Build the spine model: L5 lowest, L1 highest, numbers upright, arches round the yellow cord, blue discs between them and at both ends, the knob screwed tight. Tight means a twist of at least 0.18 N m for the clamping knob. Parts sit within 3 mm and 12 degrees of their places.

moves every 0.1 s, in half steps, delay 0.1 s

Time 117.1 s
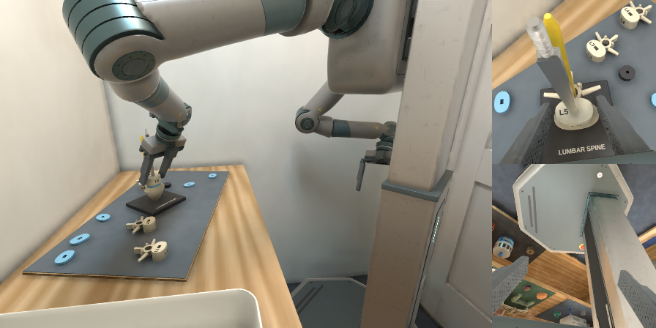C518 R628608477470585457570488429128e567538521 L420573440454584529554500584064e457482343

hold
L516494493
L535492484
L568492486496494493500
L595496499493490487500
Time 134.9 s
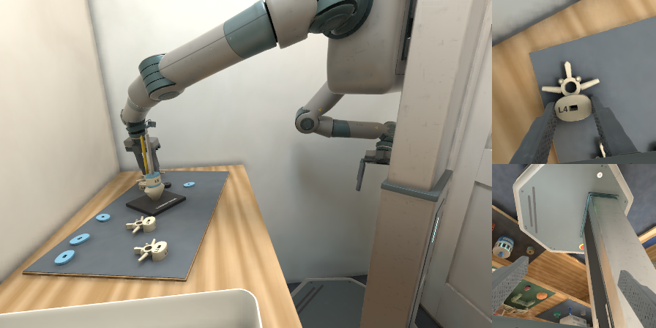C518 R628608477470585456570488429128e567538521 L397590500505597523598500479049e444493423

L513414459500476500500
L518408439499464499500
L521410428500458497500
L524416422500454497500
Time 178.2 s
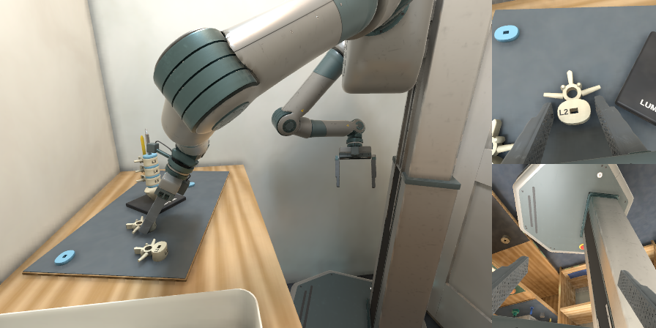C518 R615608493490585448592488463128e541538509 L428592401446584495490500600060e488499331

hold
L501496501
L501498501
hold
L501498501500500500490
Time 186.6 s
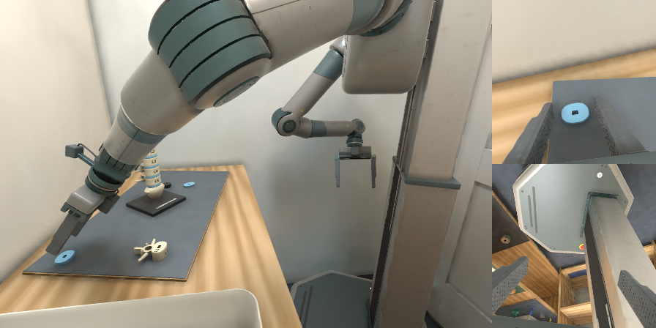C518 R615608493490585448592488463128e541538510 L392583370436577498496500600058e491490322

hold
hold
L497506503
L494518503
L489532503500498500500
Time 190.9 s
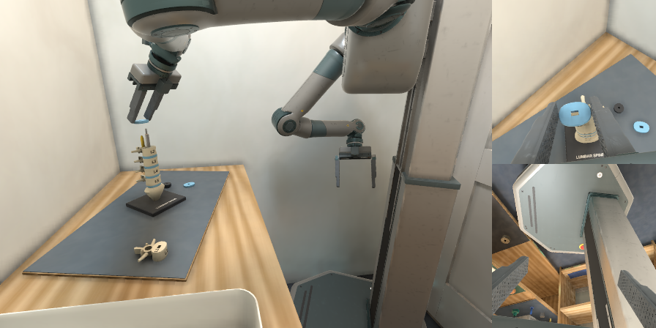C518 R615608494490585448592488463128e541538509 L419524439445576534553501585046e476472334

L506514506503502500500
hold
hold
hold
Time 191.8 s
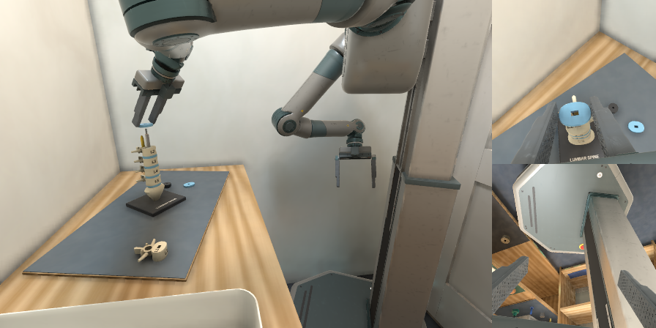C518 R615608493490585448592488463128e541538509 L420527440446576536554499584046e477473334

L501510501
L501510501
L503510503
L504510501
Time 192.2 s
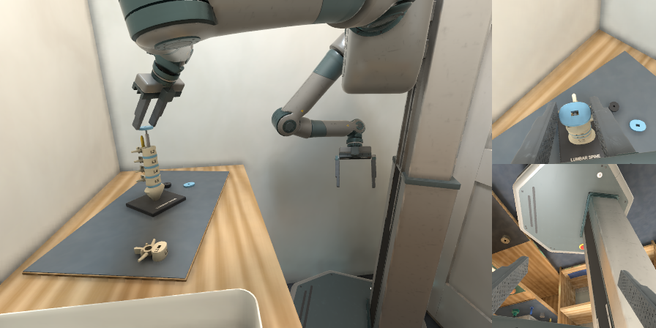C518 R615608493490585448592488463128e541538509 L420529440446576535555500584046e477475334

L504512501
L503512500
L503512500
L501510501
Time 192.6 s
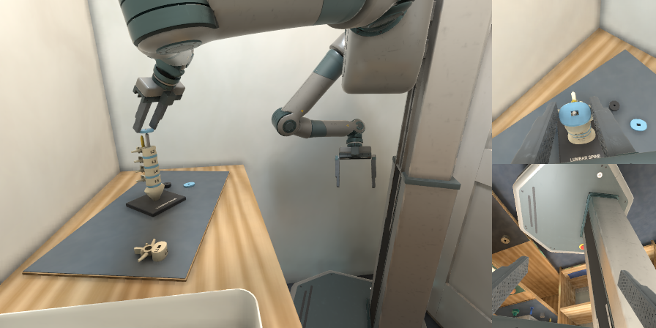C518 R615608493490585448592488463128e541538509 L420532440446576536555500584046e477476334

L503510503
L503510503
L503512500
L503512500
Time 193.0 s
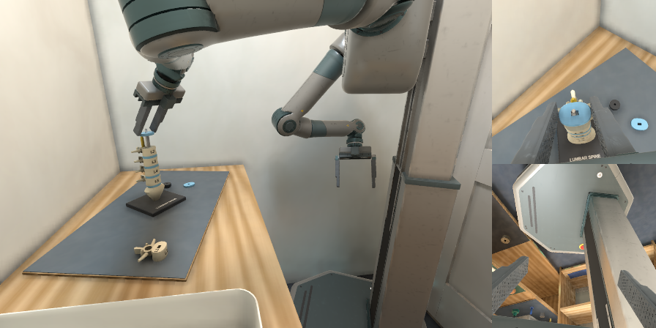C518 R615608493490585448592488463128e541538509 L420534440446576535555500584046e477477334

L503512500
L504512501
L504510501
L503510503
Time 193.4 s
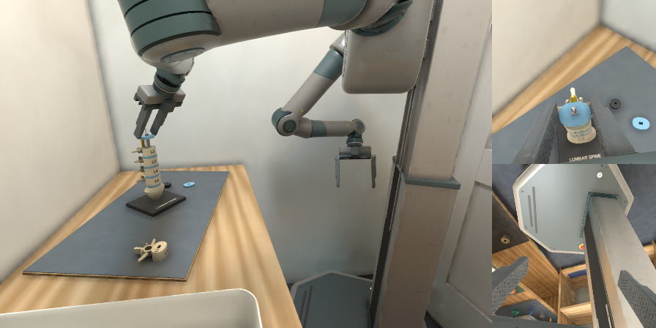C518 R615608493490585448592488463128e541538509 L420536440446576536555500584046e478478334

L501510501
L501512501
L503512500
L503512500
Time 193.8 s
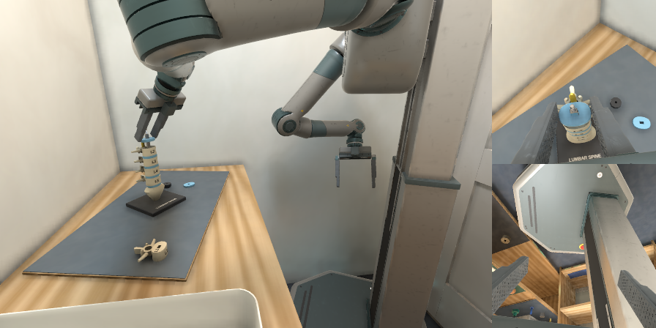C518 R615608493490585448592488463128e541538509 L420539440446576536555500584046e478479335

L503512500
L503512500
L503510503e497502506
L503510503e496500507
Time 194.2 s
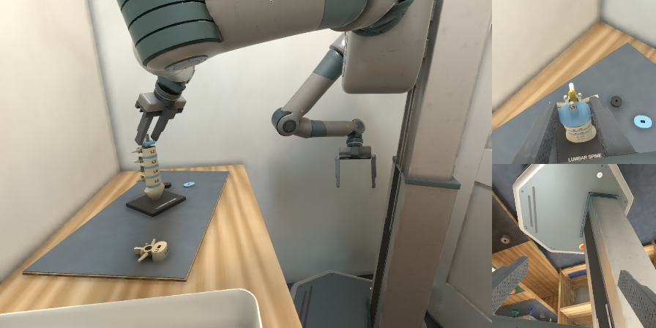C518 R615608493490585448592488463128e541538509 L420541440446576536555500584046e478481335

L503508503500500500514
hold
hold
hold
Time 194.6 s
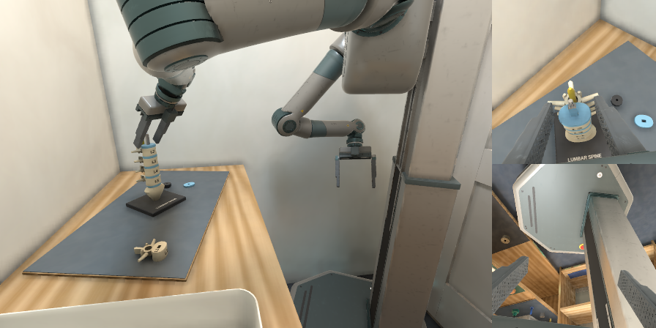C518 R615608493490585448592488463128e541538509 L420543441446576536555500584060e478480335

hold
L503498500
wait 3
L517494492
L531494480500498500500
L547504453499494499500
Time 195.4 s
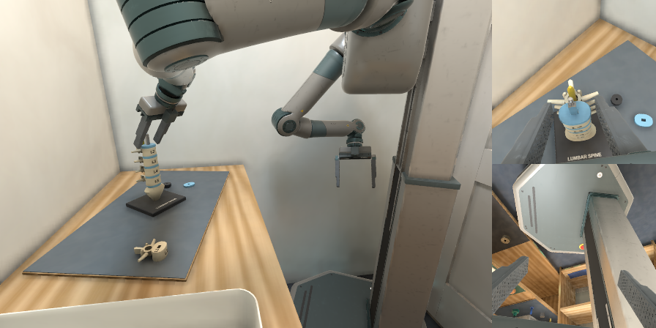C518 R615608493490585448592488463128e541538509 L422543439446576535555500584060e479480333

L554518429497490497500
L550540408496484493500
L543558395494480492500
L536568391494478489500e545500446
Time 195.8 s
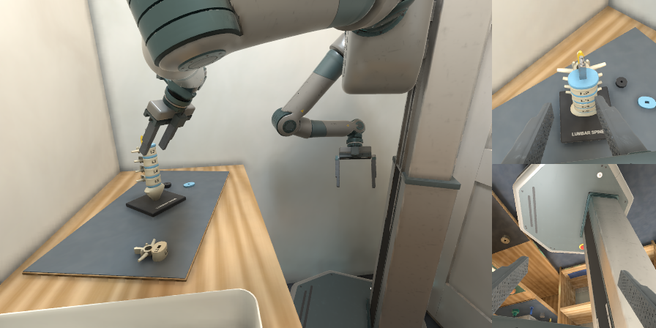C518 R615608493490585448592488463128e541538509 L429548425445578530548500588060e486481324

L536572391494476489497e544498451
L537568390496476490497e545494452
L541568388496476490500
L543566387496476490500
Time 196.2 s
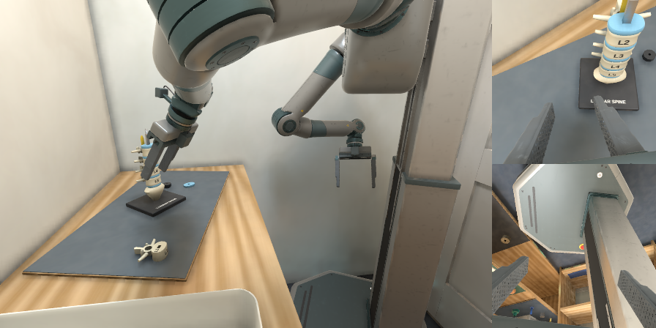C518 R615608493490585448592488463128e541538509 L435560407447582520535500594057e494480315

L543566390496476490500
L541566391496476490500
L541566391496476490500
L538566394497478492500
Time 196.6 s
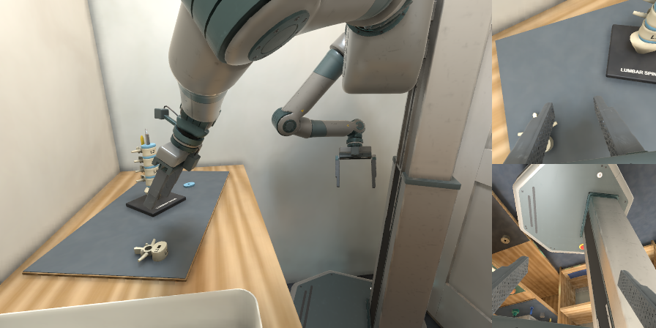C518 R615608493490585448592488463128e541538509 L442572388450586511522500598057e502479308

L537562401497480492500
L530550419499484493500
L523534441499488493500
L513518467
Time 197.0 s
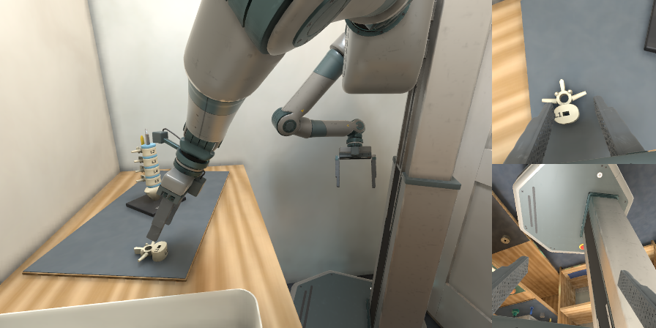C518 R615608493490585448592488463128e541538509 L447581373453588506512500599057e508477303

hold
L503500497500498500500
hold
hold
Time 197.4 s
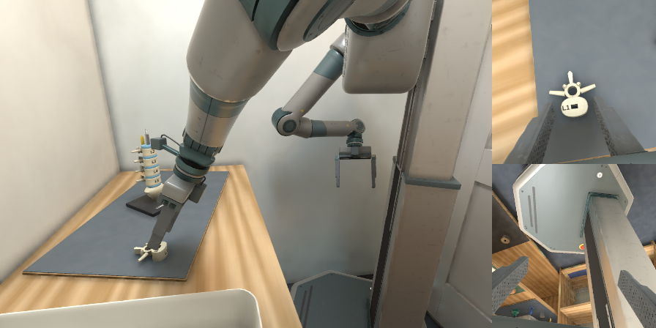C518 R615608493490585448592488463128e541538509 L448583371454588505510500599057e508477303

hold
L494510503
L489522503
L486534503
L489538503e483520517
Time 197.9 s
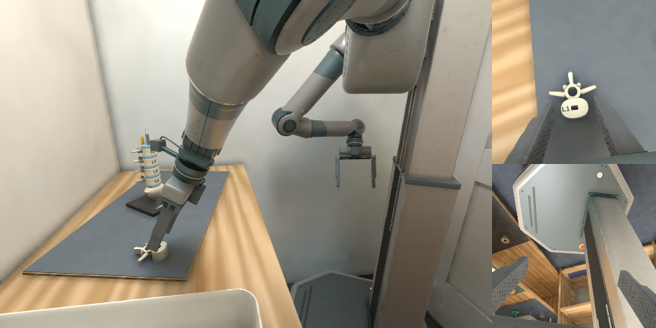C518 R615608493490585448592488463128e541538509 L446585372453588505510500599057e507479304

L496536501
L499530501
hold
L504508501
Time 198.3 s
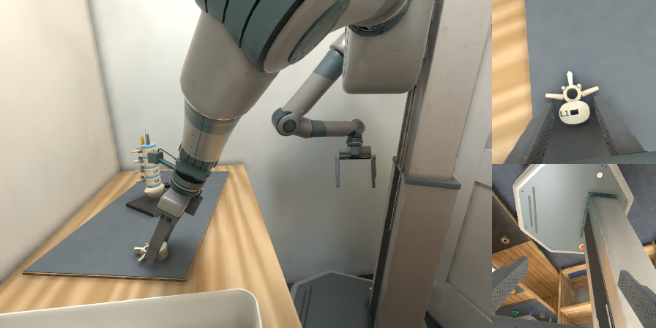C518 R615608493490585448592488463128e541538509 L445591372453588505510500599057e505482306

hold
L503500500500500500478
hold
hold
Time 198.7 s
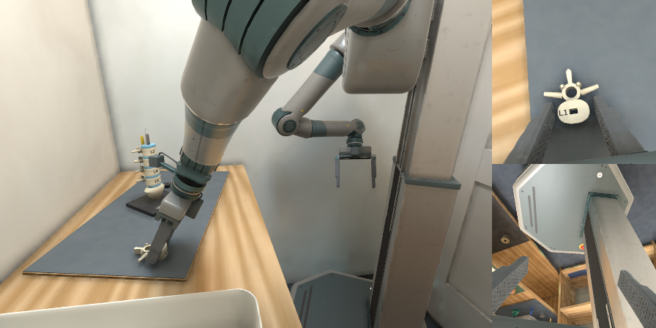C518 R615608493490585448592488463128e541538509 L445592372453588505510500599042e505482306

hold
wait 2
L501480501499500501490
L501460504
L496430521500504500500
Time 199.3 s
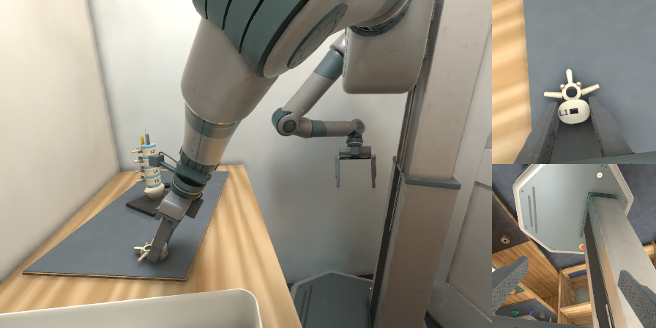C518 R615608493490585448592488463128e541538509 L445590372453588505510500599042e506481306

L490410541500508500500
L480398565500512500500
L477396579500514500500
L473398589500516500500e463488525
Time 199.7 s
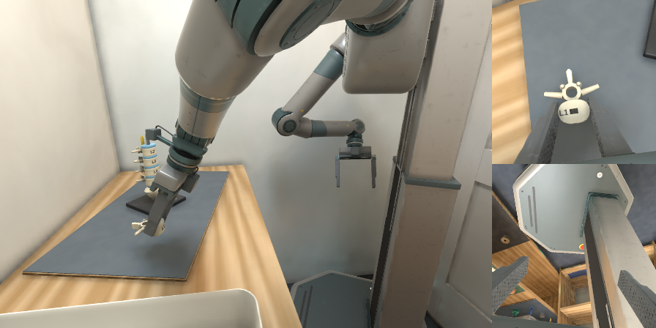C518 R615608493490585448592488463128e541538509 L442574380454588507516500599042e504477306

L474398590500518500500e458486531
L476396592501520501500
L477396590501520501500
L479394589501520501500
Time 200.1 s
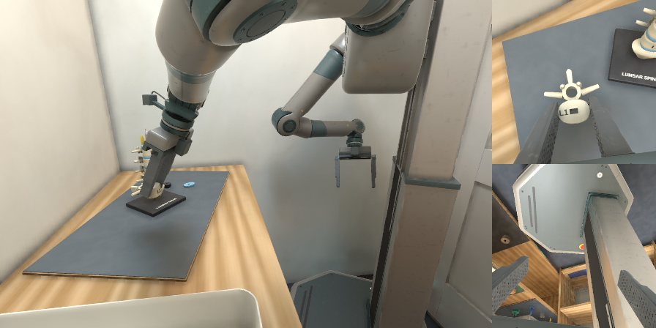C518 R615608493490585448592488463128e541538509 L437557396455588512526500596042e497475311

L479394589500520500500
L481392589500520500500
L483392588500522500500e449476548
L481394589500522500500e446472554
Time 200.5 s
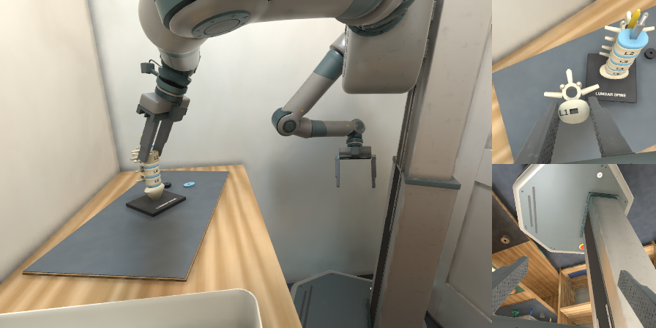C518 R615608493490585448592488463128e541538509 L434540410457588518537500593042e489473318

L476400592501522501500
L466414599500520500500
L456430606500518500500
L449454607500516500500
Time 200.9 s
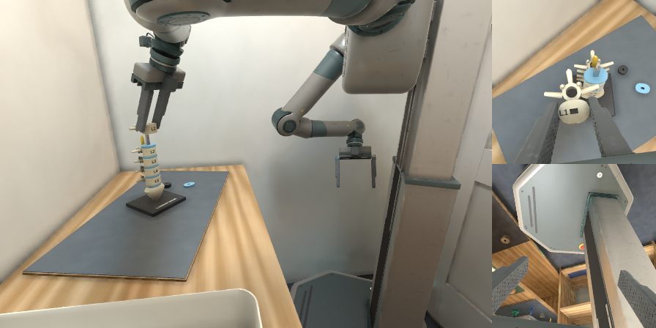C518 R615608493490585448592488463128e541538509 L428525426459588523549500587042e479469330

L448476600500514500500
L463504573
L479522541
L496524516500502503500
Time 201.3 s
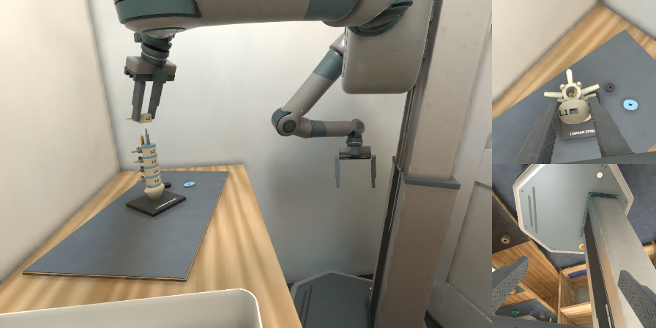C518 R615608494490585448592488463128e541538509 L420524440461589525554500584042e472470342

hold
hold
hold
hold
L501500501
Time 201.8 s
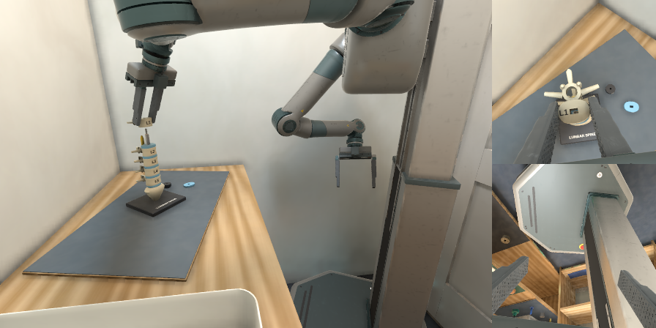C518 R615608493490585448592488463128e541538509 L420526440461588525554500584042e472471342

L503502500
L503506500
L503508500
L501510501
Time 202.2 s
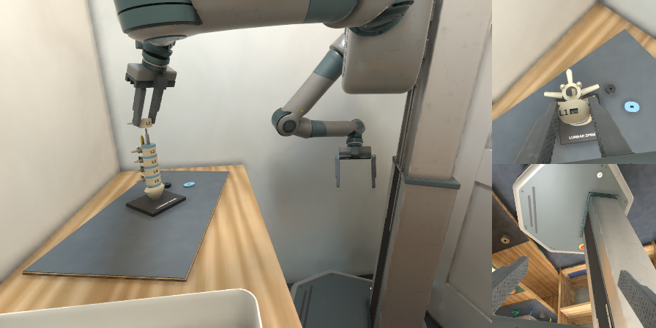C518 R615608493490585448592488463128e541538509 L420527440461588525554500584042e472472342

L503512503e500502500
L504512501e500502500
L504512501e500502500
L503512500
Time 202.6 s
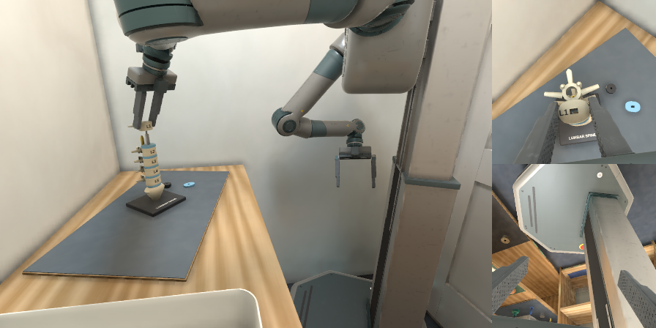C518 R615608493490585448592488463128e541538509 L420529440461588525554500584042e472472342

L503512500
L504512501
L504512501
L503510503
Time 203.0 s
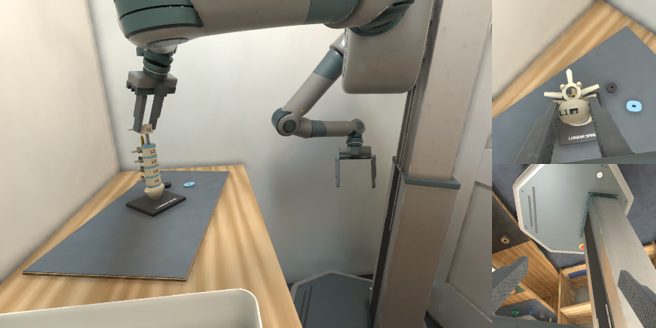C518 R615608493490585448592488463128e541538509 L420532440461588525554500584042e472473342

L501510501
L501510501
L503512500
L504512501
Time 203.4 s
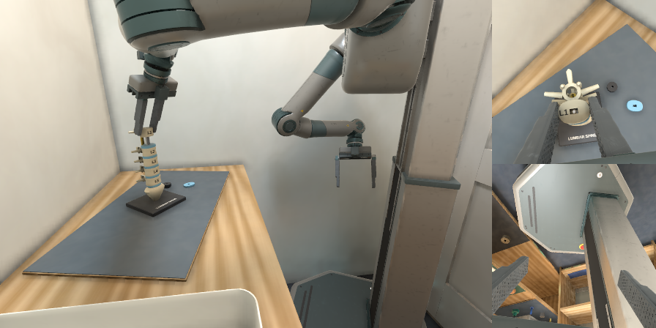C518 R615608493490585448592488463128e541538509 L420534440461588525554500584042e472474342

L504512501
L503512503
L501512501
L503512500
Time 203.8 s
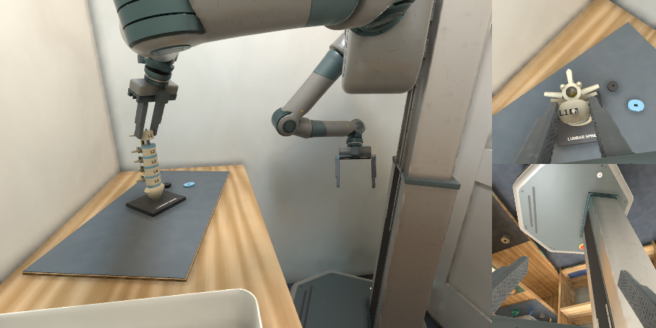C518 R615608493490585448592488463128e541538509 L420537440461588525554500584042e472475342

L503510500
L503510500
L501510501
L503510503500500500514
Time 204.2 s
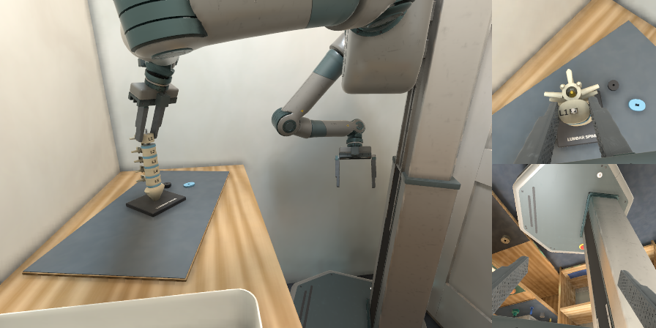C518 R615608493490585448592488463128e541538509 L420539440461588525554500584042e473476342

hold
L504502501
hold
hold
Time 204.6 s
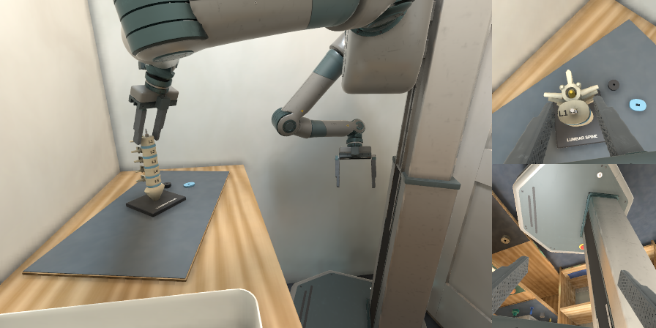C518 R615608493490585448592488463128e541538509 L420540440461588525554500584056e473477342

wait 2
L516496493
L533496484
L559508483501502501500
L581526490503502503500
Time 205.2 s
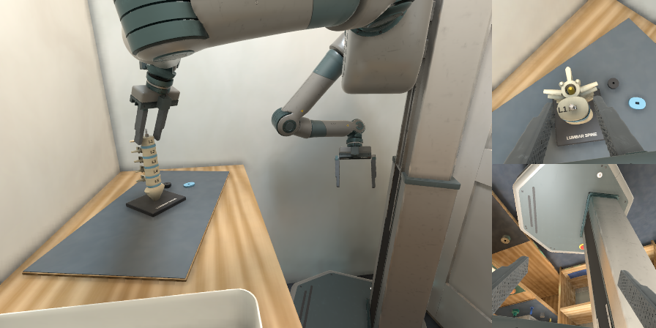C518 R615608493490585448592488463128e541538509 L423540439461588525554500584056e474477339

L590552509503504506500e516530484
L585570531503506506500
L568584554504508507500
L549590572506510506503
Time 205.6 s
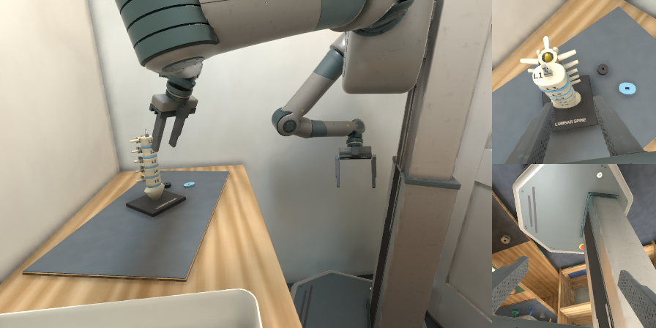C518 R615608493490585448592488463128e541538509 L437549440459587528556500583056e476484339

L528590588506512506500
L513588595506514506504
L504586598506516508500e491564576
L504586598506518508500e494560576
